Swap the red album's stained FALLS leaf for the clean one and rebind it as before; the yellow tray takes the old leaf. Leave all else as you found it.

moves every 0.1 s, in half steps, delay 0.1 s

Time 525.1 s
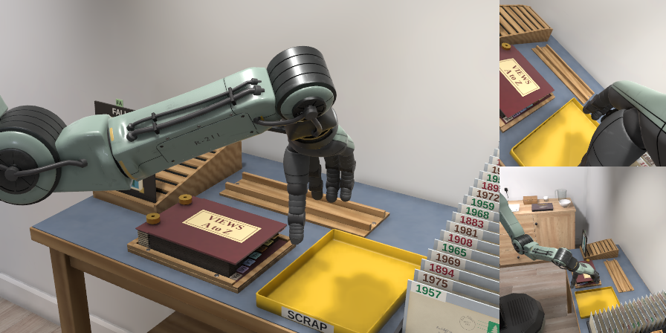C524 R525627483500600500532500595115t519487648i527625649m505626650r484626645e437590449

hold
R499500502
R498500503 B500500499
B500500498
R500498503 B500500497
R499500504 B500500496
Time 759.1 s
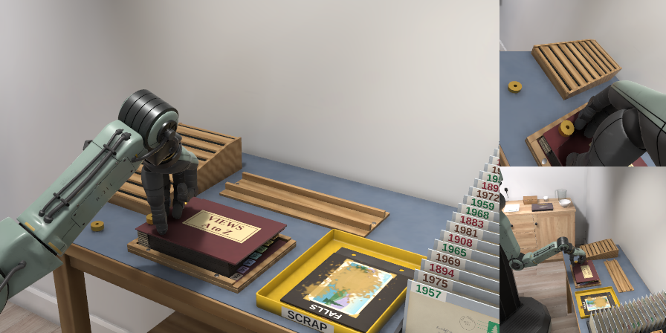C524 R465654533499600501513499599036t520529649i531584650m508583649r486549580e409636448

R417498535499488498500m500501500
R454498485502492499500t508507500
R513502459t512515500i500501500
R535502465t503506499
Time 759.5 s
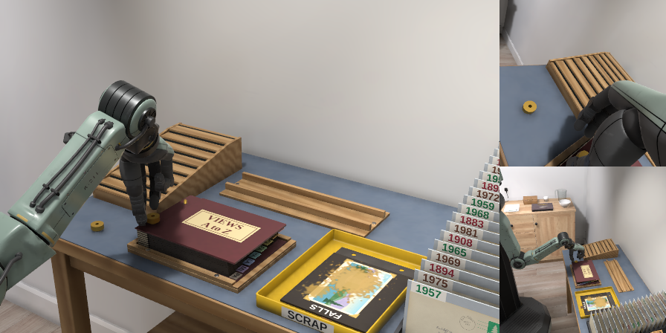C524 R455654537500600500506500600038t519526649i531583650m508584649r486549580e408636450

R520502485t500501500
hold
hold
hold
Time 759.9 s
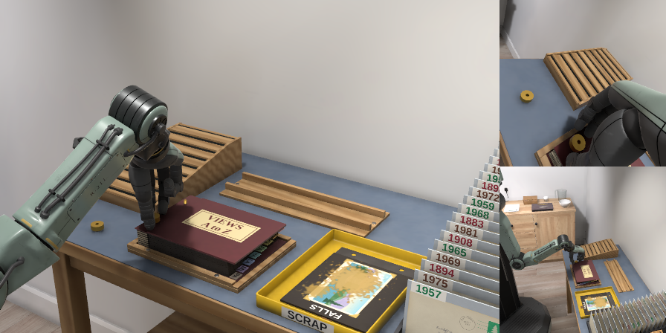C524 R458654534500600500506500600036t520529649i531584650m508584649r486549580e408636449

hold
Rt500503500i500497500m500498500
R499502498t500506500i500494500m500495500
R499502498t500509500i500491500m500491500
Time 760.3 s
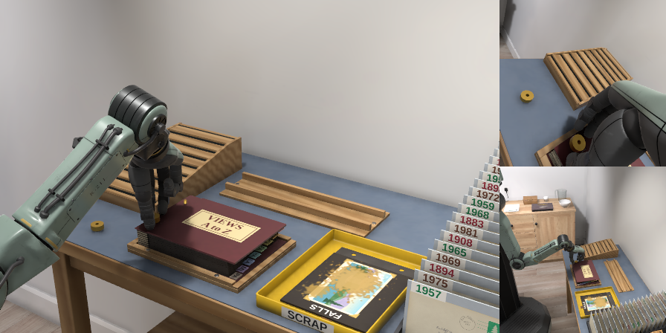C524 R458654534500600500507500600033t520530649i531582650m508583649r486549580e408636449

Rt499511500i500489500m500490500
Rt500510500i500494500m500490500
R500502500500502500500t500500499i500499500m500499500
R500502500500514500500t501512495i499494497m500496497r500500498
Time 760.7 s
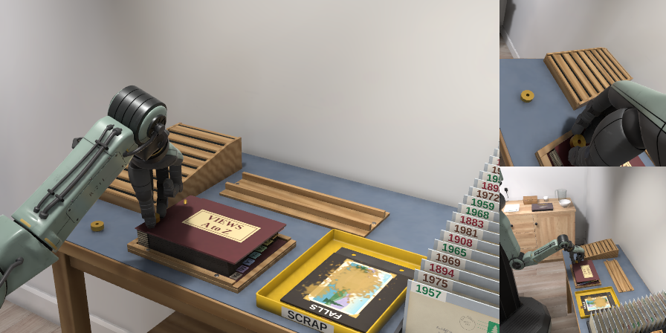C524 R458654534500600500507500600017t520538650i531574651m508574651r486549580e408636449

R500502500500530500500t502525490i498487495m499490494r500500496
R500500500500548500500t504534486i497483494m499485493
R498500501500560500500r500500496
R498500501500564500500r500500497
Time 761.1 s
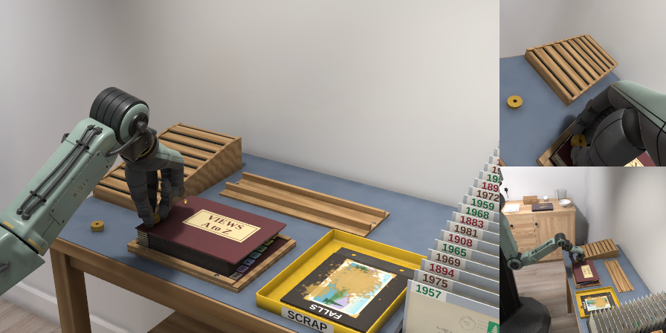C524 R458655534499600500534500594012t517541647i532572650m508573649r486549576e404637446

R501500502499566498500t509531487r500500497
R502500499499566498500m500485493r500501497
R502500499500558500500
R502500499500536500500t514531487r500501497
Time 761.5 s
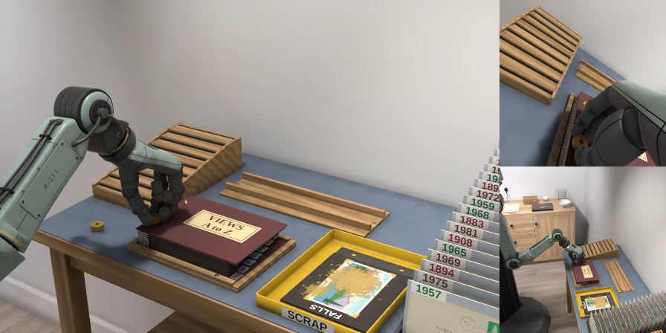C524 R458655534500600501574500567011t511542647i532570649m508575649r486549572e400637444

R502500499t517530488m498482492r500501497
Rt519531488r500501497
hold
R502500499500500500500t520531488r500501499
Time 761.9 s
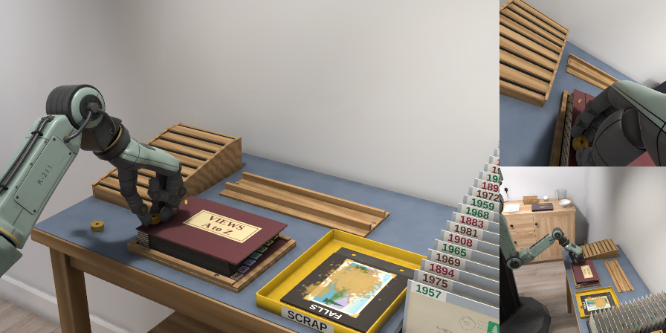C524 R458655534500600500580500560011t510542647i532569649m508575649r486551568e400637445

Rt521531487
R502500499
Rt522531487i496487494m499481491
Rt517527490i497489495m499484493
Rt508511497i498495498m500493497
Rt499500500i501500500m501500500
Rt500499500i500501500m501500500
Rm500501500
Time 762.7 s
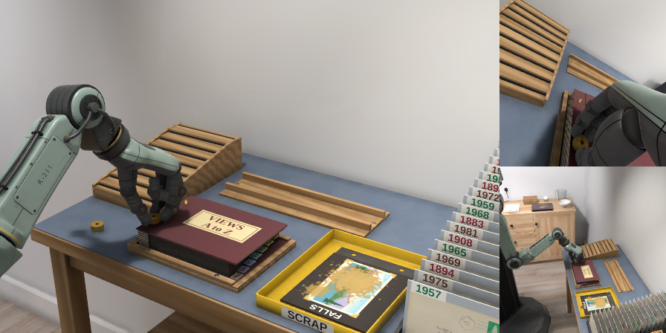C524 R457655534500600500580500560013t510541647i532570649m507576650r486551568e400637445

Rt501500500i499501500
Rt501499500i500502500m500502500
Rt503493500i500507500m500506500r500499502
Rt508488501i500512500m500509500r500499506
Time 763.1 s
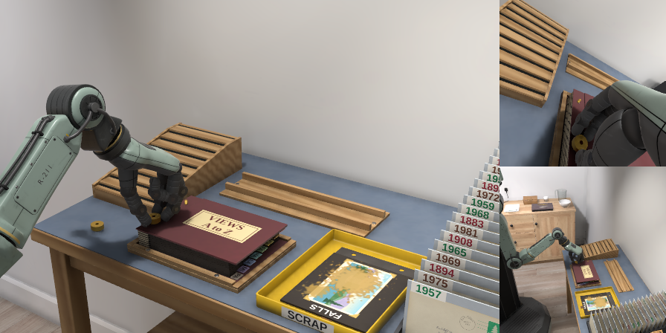C524 R458654534500600501580500560018t510539647i532573649m508578650r486551568e400637445

Rt508490501i499511500m500509500r500497508
Rt505495501i499505500m501508500r500498508
Rt502499501r500499506
Rt501500501
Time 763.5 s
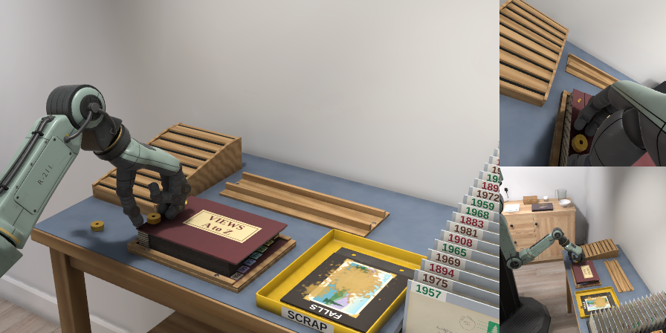C524 R458655534500600500580500560039t518528648i531584649m508588649r487548577e400637445

R498490501
R496478502m500501501r500500501
R489478505500494500500m500498501
R480486509500486500500m500496500
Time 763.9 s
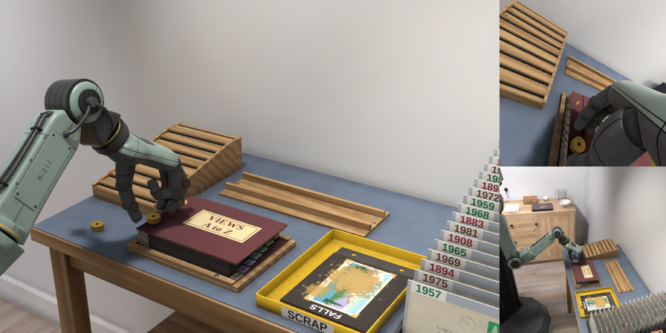C524 R457652535500600501580499560040t519528649i531584649m508590650r486549579e401637446

R469494514500476500500t501500500m500495500
R459500520500468500500m500496500
R453502523500466500500
R454504520501466502500
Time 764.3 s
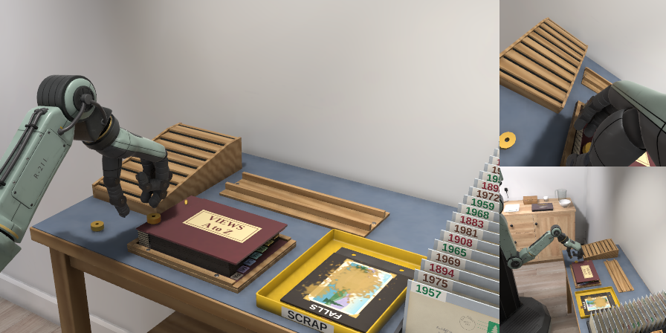C524 R448651539501600500564499577037t519528649i531584649m508584650r486548580e400637446

R454508520501468502500
R455512522500470500500
R450522524500470500500
R442532528501472502500
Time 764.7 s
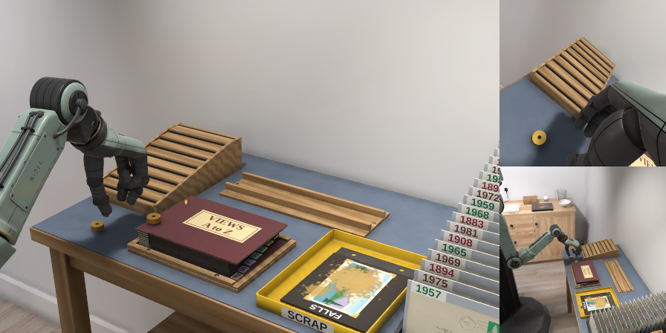C524 R439653543501600500547500589037t519528649i531584649m508584650r486548580e399637445

R450532524501478502500
R463526516501484502500
R480514509
hold
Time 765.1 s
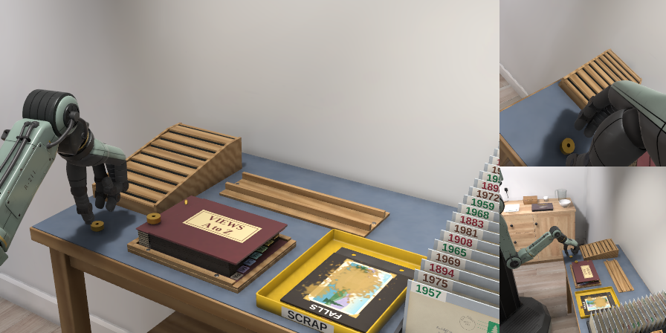C524 R429659548500600500532500595037t519528649i531584649m508584650r486548580e398638444

hold
R501510497500500500500
R499520498
R500524500
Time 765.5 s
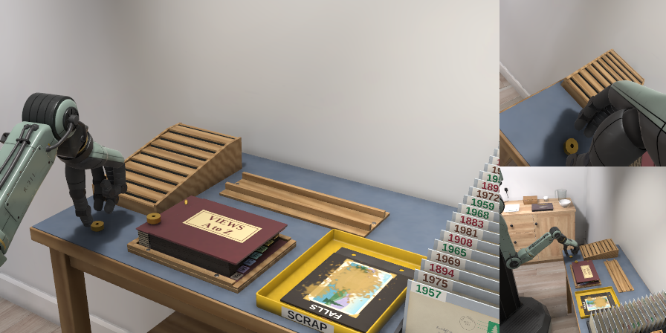C524 R429661548500600500532500595037t519528649i531584649m508584650r486548580e398638443

R501524502
R500522500
R500516500
R500510500
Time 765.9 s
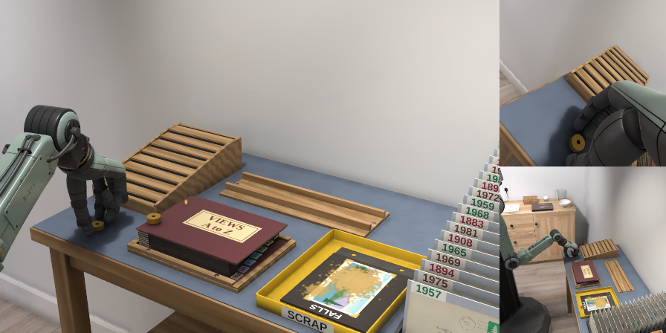C524 R429666548500600500532500595037t519528649i531584649m508584650r486548580e397638442

hold
hold
Rt500504500i500498501m500496500
Rt500507500i500495501m500492500
Rt500511500i500492501m500490500
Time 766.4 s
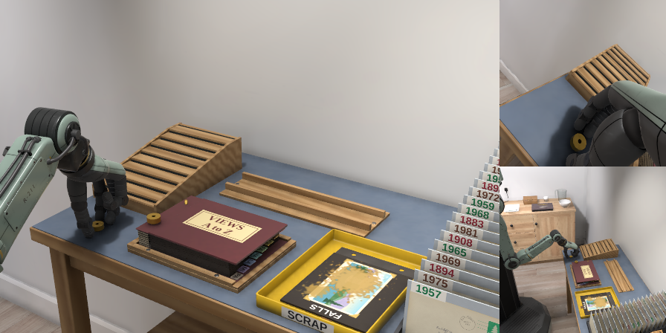C524 R429666548500600500532500595036t519528649i531583650m508583650r486548580e397638441

R500502500t500506500i500494500m500494500
Rt500506499i500493499m500495499
Rt500503499i499496499m500498499
Rt501509497i499495498m499496498r500500498
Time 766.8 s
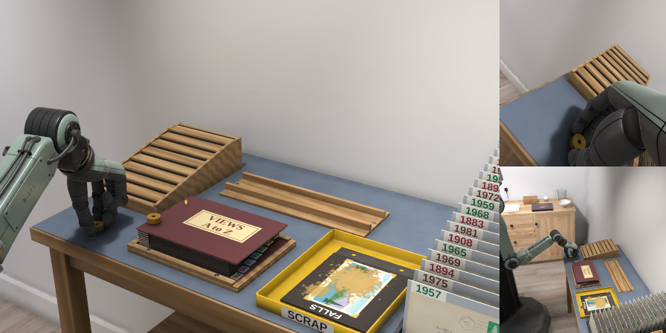C524 R429666548500600500532500595020t519536649i531575650m508574650r486548580e397638441

Rt501514496i499494498m499494497r500500496
Rt501516495i499493498m499493497
Rt502514496m500494498r500500496
Rr500500497
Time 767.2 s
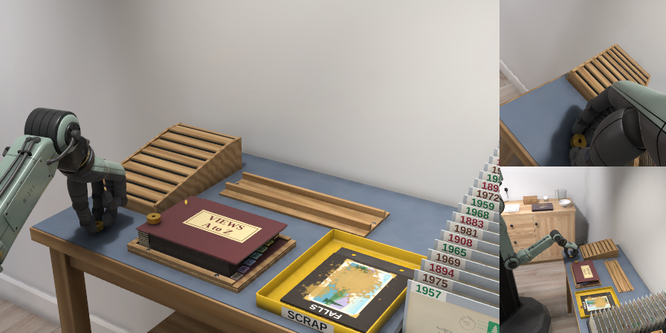C524 R429666548500600500532500595015t519539648i531573650m507572649r486549576e397638441

Rr500500497
Rr500501497
hold
R500498500i498492498r500501497
